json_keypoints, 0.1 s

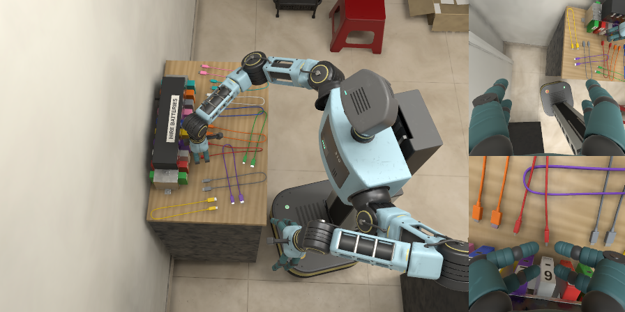R 507 -241 857, -1 0 -100, 4 100 0, 18, tips 19 -17 109, 19 17 109, -19 17 109, -19 -17 109. L 344 228 1153, 29 -21 -93, -21 -97 15, 112, tips 19 66 131, 19 -66 131, -19 -66 131, -19 66 131. Base. Camera 522 477 2435, -8 -39 -92, -97 22 -1
{"right": {"points": [508.1, -240.9, 977.3, 506.3, -259.8, 857.3, 508.0, -221.8, 857.3], "thumb": [18.6, -17.1, 109.2], "index": [18.6, 17.1, 109.3], "middle": [-18.6, 17.2, 109.3], "ring": [-18.6, -17.1, 109.2]}, "left": {"points": [309.4, 253.4, 1265.4, 330.5, 164.6, 1163.4, 358.3, 291.7, 1143.4], "thumb": [18.6, 66.1, 131.0], "index": [18.6, -66.1, 131.0], "middle": [-18.6, -66.1, 131.0], "ring": [-18.6, 66.1, 131.0]}, "base": [0.0, 0.0, 0.000]}

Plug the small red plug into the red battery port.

{"right": {"points": [509.1, -239.2, 975.9, 508.3, -258.0, 855.9, 509.8, -220.5, 855.8], "thumb": [18.6, -17.2, 109.1], "index": [18.6, 17.2, 109.2], "middle": [-18.6, 17.2, 109.2], "ring": [-18.6, -17.2, 109.2]}, "left": {"points": [309.3, 253.1, 1265.6, 330.3, 164.2, 1163.6, 358.1, 291.4, 1143.5]}}
